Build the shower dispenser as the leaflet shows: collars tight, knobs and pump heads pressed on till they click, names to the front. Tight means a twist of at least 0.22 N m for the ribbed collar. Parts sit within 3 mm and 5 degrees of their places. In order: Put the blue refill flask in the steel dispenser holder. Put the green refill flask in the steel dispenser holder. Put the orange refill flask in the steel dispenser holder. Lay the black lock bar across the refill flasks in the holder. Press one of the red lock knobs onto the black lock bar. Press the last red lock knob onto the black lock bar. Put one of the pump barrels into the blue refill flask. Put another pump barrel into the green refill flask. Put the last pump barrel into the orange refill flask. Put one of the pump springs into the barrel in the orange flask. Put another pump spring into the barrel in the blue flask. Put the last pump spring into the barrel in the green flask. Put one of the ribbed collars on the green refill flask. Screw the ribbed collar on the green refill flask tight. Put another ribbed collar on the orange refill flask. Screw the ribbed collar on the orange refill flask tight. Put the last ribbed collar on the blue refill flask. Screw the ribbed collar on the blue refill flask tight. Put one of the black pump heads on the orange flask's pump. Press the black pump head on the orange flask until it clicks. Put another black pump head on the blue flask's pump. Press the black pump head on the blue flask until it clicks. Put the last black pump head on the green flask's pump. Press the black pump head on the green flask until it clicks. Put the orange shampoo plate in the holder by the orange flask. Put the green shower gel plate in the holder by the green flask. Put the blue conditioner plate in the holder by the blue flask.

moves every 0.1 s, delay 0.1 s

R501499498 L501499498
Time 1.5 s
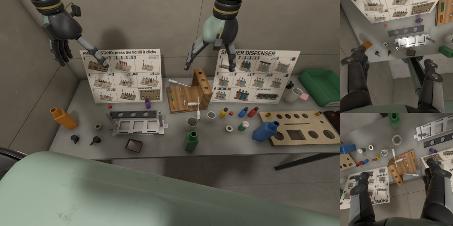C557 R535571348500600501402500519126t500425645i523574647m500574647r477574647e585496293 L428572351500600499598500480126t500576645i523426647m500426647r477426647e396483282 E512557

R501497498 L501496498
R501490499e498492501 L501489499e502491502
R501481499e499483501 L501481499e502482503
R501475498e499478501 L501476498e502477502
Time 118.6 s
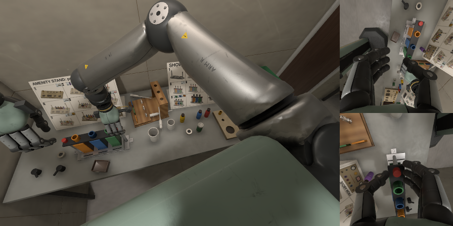C554 R438639331503600493525493403029t500476645i523522646m500523646r477522646e503528330 L409589294500600500466500594030t500524645i523477646m500477646r477478646e378500228 E474555

R523487512502477495500
R527495515501472494500e501492498
R529501516501470493500e502504503
R530505516500470492500e502510505
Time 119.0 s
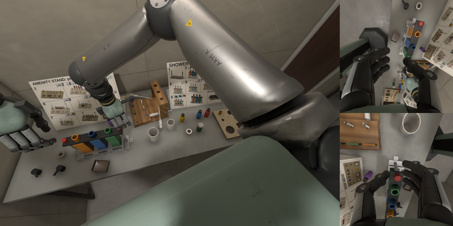C554 R448635337512599499557492418028t500476645i523522646m500522647r477522646e505524331 L409589294500600500466500594030t500524645i523477646m500477646r477478646e377500229 E474555

R530506516499470491500e501510504
R529507516499470491500e500506502
R529507516498470491500
R529506515497470490500e498502499
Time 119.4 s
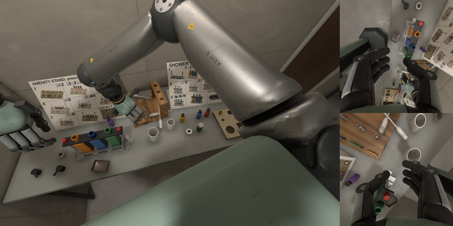C554 R461638344524597506585482451028t500476645i523522646m500522647r477522646e505526331 L409589294500600500466500594030t500524645i523477646m500477646r477478646e377500228 E474555

R530507515496470489500e499507501
R530509516495471489500
R529517516495475490500e500515504
R526529514496481492500e501526507
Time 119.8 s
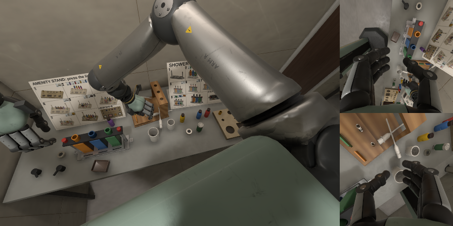C554 R473642352535593514594466494028t500476645i523522646m500522647r477522646e506529333 L409589294500600500466500594030t500524645i523477646m500477646r477478646e377500228 E474555

R522539511497488495500e501537508
R516542508499495498500e502538507
R510535504e501532504
R506525502e502526503 Le500501503
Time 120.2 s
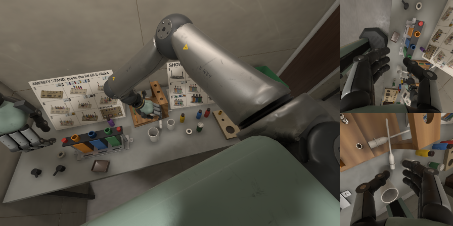C554 R481659356539591515591459509028t500476645i523522646m500522647r477522646e507544335 L409589294500600500466500594030t500524645i523477646m500477646r477478646e377500228 E474555

R505515501e503519503
R504507500e502511502
R502503500
hold
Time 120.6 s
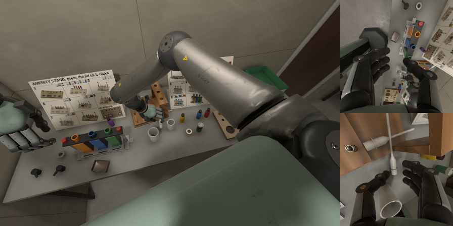C554 R483665357539591516591459508028t500476645i523522646m500522647r477522646e508549336 L409589294500600500466500594030t500524645i523477646m500477646r477478646e377500228 E474555

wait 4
R501499499
hold
hold
Rt500499500i500505500m500501500r500495500
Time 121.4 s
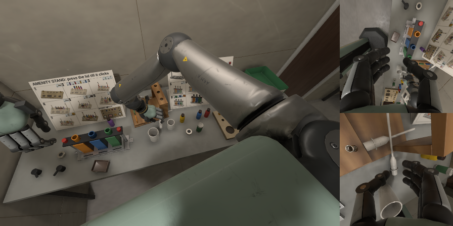C554 R482665357539591516591460508028t500476645i523522646m500522647r477522646e508549336 L409589294500600500466500594030t500524645i523477646m500477646r477478646e377500228 E474555

Rr500492498
Ri500505500r500492498
Rr500492497
Rr500493497
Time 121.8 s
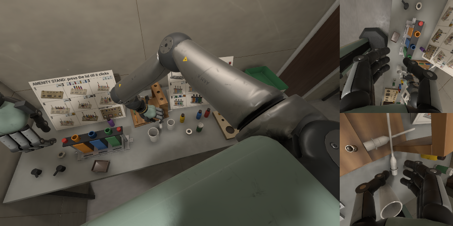C554 R482665357539591516591460508030t500475645i523527646m500523647r477513644e508549336 L409589294500600500466500594030t500524645i523477646m500477646r477478646e377500228 E474555

Rr500493497
Rr500493497
Rr500493497
Rr500493496
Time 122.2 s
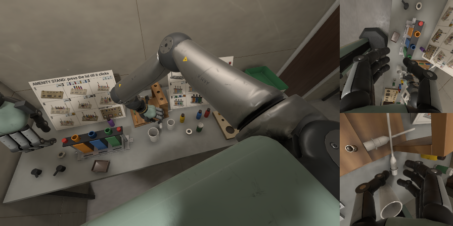C554 R482665357539591516591460508030t500475645i523527646m500523647r477505641e508549336 L409589294500600500466500594030t500524645i523477646m500477646r477478646e377500228 E474555

Rr500493496
Rr500493496
Rr500493496
Rr500494496
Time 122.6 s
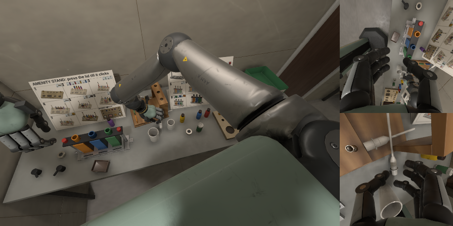C554 R482665357539591516591460508030t500475645i523527646m500523647r477497636e508549336 L409589294500600500466500594030t500524645i523477646m500477646r477478646e377500228 E474555

Rr500494496
Rr500494495
Rr500494495
Rr500494495
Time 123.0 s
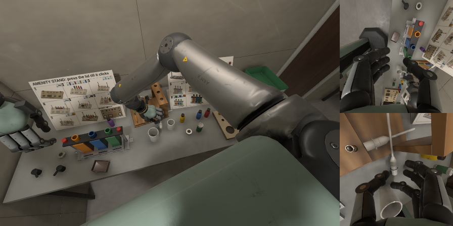C554 R482665357539591516591460508030t500475645i523527646m500523647r477490630e508549336 L409589294500600500466500594030t500524645i523477646m500477646r477478646e377500228 E474555

Rr500494495
Rr500495495
Rr500495495
Rr500495495
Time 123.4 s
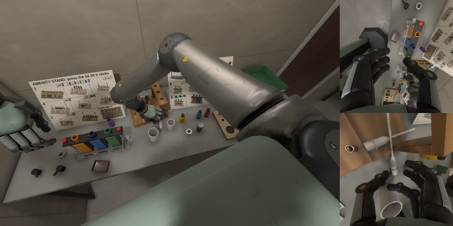C554 R482665357539591516591460508030t500475645i523527646m500523647r477483625e508549336 L409589294500600500466500594030t500524645i523477646m500477646r477478646e377500228 E474555

Rr500496495
Rr500497496
R502506501r500498496
R504515502
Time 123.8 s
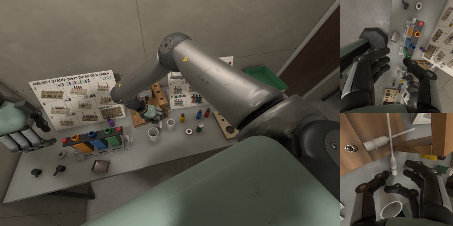C554 R483666358539591516591460508030t500475645i523527646m500523647r477479619e508550336 L409589294500600500466500594030t500524645i523477646m500477646r477478646e377500228 E474555

R505520503r500499497
R506520503r500499497
R507516502e503517500
R506513501r500499497e506517501
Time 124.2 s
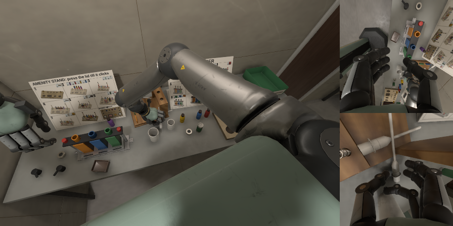C554 R485674359539591516591459508030t500475645i523527646m500523647r477478616e508557336 L409589294500600500466500594030t500524645i523477646m500477646r477478646e377500228 E474555

R505508501
Rr500500497
hold
R502500499499500500500r500500497
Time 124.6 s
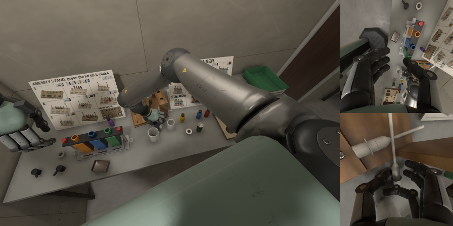C554 R485676359539591516591460508030t500476645i523527646m500523647r477478613e509559336 L409589294500600500466500594030t500524645i523477646m500477646r477478646e377500228 E474555

Rr500500497
Rt500499501
Rm500495500r500500497
Rt500506500m500497501r500500497
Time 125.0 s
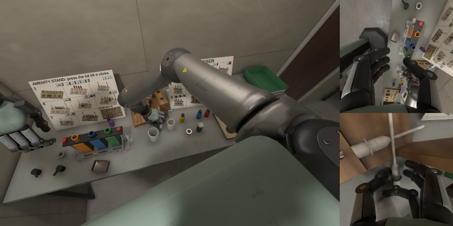C554 R485676359539591515591460508029t500476645i523527646m500522647r477477609e509559336 L409589294500600500466500594030t500524645i523477646m500477646r477478646e377500228 E474555

Rt500505501m500497501
Rt500504501m500496500r500500497
Rt500506500m500495500
Rt500508499m500495500r500500497
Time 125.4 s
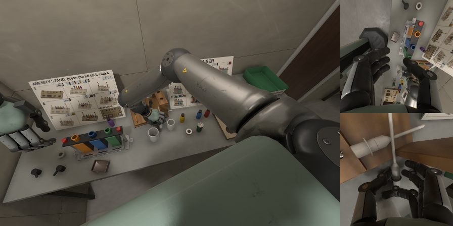C554 R486676359539591515591460509019t500481646i523527646m500517647r477477606e509559336 L409589294500600500466500594030t500524645i523477646m500477646r477478646e377500228 E474555

Rt500506499m500495499r500500497
Rt500503499m500494499
Rr500500497
Rt500501498
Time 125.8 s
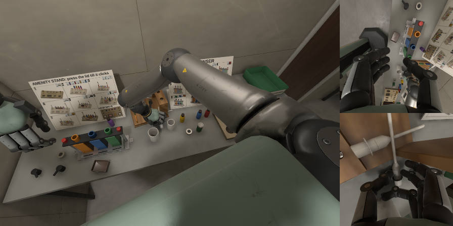C554 R486676359539591515591460509014t500484645i523527646m500516648r477478603e509559336 L409589294500600500466500594030t500524645i523477646m500477646r477478646e377500228 E474555

Rt500501498r500500497
hold
Rr500500497
R501498499 Lt500501500i500499500m500499500r500498501
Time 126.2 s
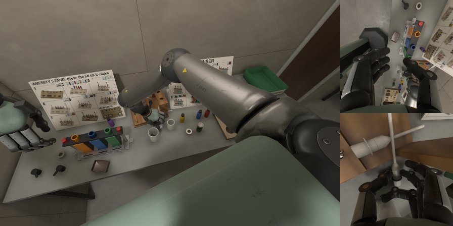C554 R485676359539591515591460509015t500483644i523527646m500515648r477478600e509559336 L409589294500600500466500594030t500524645i523477646m500477646r477478646e377500228 E474555

R498491498 Lt500502500i500498500m500498500r500497501
R494480497
R491468495
R490458494
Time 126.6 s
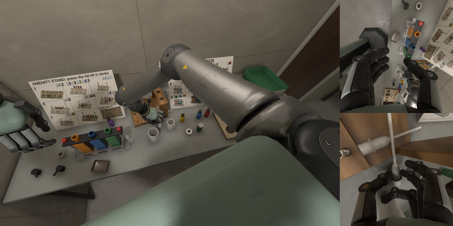C554 R483668358539591515591460509015t500483644i523527646m500515648r477478598e509554337 L409589294500600500466500594033t500526645i523475646m500475646r477475647e377500228 E474555

R490452493
R490448493e497463497
R489446492500500500500e495457493
R489448492500501501500e494455489 L502499500501500500500
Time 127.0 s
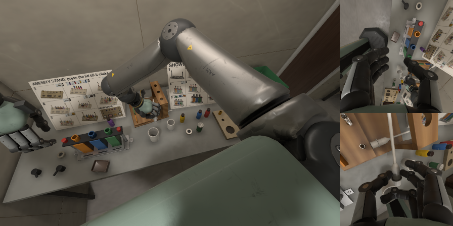C554 R477647355538591515591460509015t500483644i523527646m500515648r477478598e508537336 L409589294500600500466500594033t500526645i523475646m500475646r477475647e377500228 E474555

R487456492498505510500e514458499 L507501503505500498500
R484465492496510521500e540470514 L514504508511500496500
R483474492494513527500e559488524 L523508516517500493500
R483480493493515530500e567504526 L529511521522500491500
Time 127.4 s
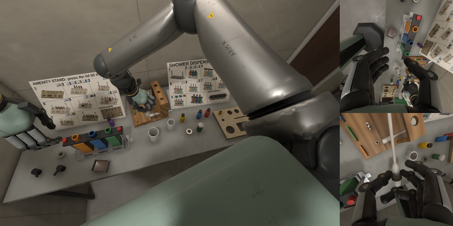C554 R470631352515599508599485498015t500483644i523528646m500515648r477478598e524523341 L415591298506599515466488593034t500526645i523475646m500475646r477475647e374505225 E474555

R482484494491516530500 L532512523526501490500
R481485493489516530500 L532514524528501489500
R481485492487516530500 L533514524529500488500e484538486
R481485493486515529500 L533514524528500488500e486539491
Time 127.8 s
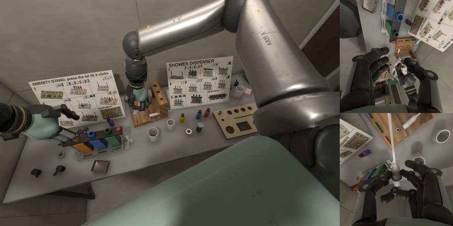C554 R460623348472596494593526474015t500483644i523528646m500515648r477478598e551530348 L428597310521583551462458583034t500526645i523475646m500475646r477475647e366519218 E474555

R482485494484514528500 L533516526527501489500e489542502
R484487494484513526500 L531518528524500491500
R488490496487510521500 L525519529517500493500
R492494498491506514500 L519519528511500496500
